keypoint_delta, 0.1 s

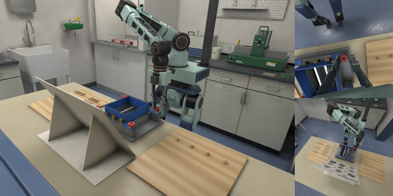R 66 423 876, 0 100 0, 82 0 -58, 29. Base. Camera 521, 1 40 92, 100 -3 0

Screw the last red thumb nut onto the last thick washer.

R500505500522500484477500516 B500500500
